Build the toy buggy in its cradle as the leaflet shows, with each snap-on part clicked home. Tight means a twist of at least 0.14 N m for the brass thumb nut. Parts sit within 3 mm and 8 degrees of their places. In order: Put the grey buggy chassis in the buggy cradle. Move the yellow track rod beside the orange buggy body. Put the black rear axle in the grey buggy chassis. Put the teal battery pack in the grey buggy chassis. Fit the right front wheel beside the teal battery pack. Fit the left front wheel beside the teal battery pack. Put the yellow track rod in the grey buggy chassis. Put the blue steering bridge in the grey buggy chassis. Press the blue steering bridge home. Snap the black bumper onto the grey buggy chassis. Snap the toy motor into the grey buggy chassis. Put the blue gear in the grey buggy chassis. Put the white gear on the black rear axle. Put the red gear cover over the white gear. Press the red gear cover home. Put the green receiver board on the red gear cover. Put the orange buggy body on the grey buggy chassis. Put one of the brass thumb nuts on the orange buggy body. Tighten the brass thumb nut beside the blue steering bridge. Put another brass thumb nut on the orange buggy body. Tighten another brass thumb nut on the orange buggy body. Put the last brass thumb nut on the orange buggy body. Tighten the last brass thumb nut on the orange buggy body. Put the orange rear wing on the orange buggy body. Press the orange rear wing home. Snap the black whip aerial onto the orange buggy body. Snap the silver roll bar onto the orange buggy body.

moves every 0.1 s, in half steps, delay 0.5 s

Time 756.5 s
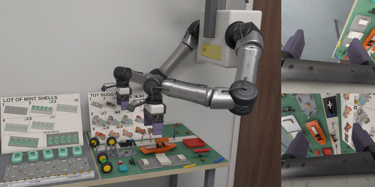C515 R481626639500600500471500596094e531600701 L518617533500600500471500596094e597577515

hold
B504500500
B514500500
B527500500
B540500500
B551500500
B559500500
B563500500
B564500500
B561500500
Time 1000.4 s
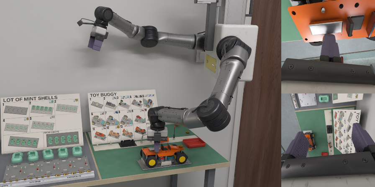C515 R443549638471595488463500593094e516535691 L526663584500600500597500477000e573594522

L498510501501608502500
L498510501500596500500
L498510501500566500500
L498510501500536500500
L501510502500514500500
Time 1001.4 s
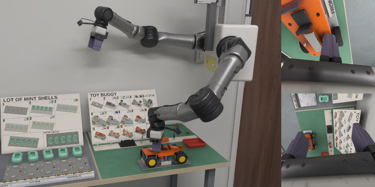C515 R443549638471595488463500593094e516535691 L525663584500600500476500403000e566586520

L498494501500454500500
L499496498500414500500
L500498500500394500500
L501500502500392500500
L500500500500390500500
L500502500500390500500
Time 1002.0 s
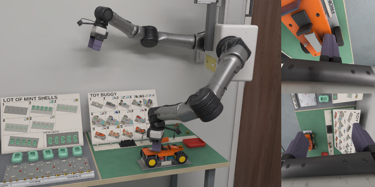C515 R443549638471595488463500593094e516535691 L525663584500600500481500402000e566586520

L500500500500390500500e515518504
L500500500500390500500
L500500500500390500500
L502502499499390498500
L500502500500390500500
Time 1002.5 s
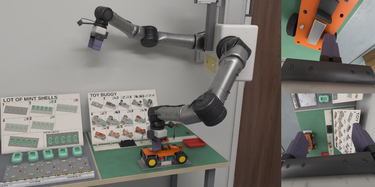C515 R443548638471595488463500593094e516535691 L525663584500600500577500436000e571592521

L498500501500390500500
L500500500500390500500
L500500500500390500500
L500502500500390500500
L501502502500390500500
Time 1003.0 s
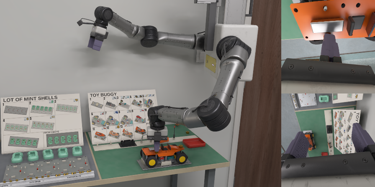C515 R443549638471595488463500593094e516535691 L525663584500600500598500522000e576597523

L500500500499390498500e520526515
L500500500500390500500
L500500500498390501500
L501500502500392500500
L500500500500392500500
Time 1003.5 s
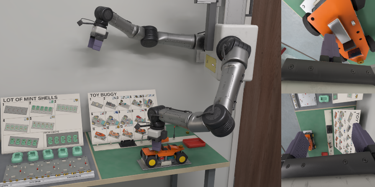C515 R443548638471595488463500593094e516535691 L525663584500600500533500594000e582605526

L500502500500392500500
L500502500500396500500
L500500500500410500500e521528530
L500500500500440500500
L500500500498468501500
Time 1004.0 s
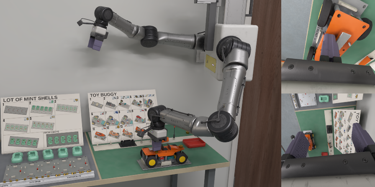C515 R443549638471595488463500593094e516535691 L525662584500600500438500578000e589613532

L500500500498486501500
hold
hold
L500510500
L500518500500508500500
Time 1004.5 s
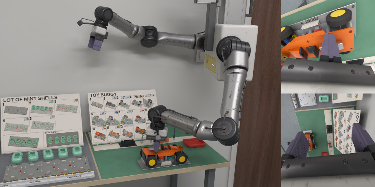C515 R443549638471595488463500593094e516535691 L525663584500600501401500514000e594620539

L501516502502542499500
L501514502499582498500
L501514502499602498500
L503514500500608500500
L503514500500608500500
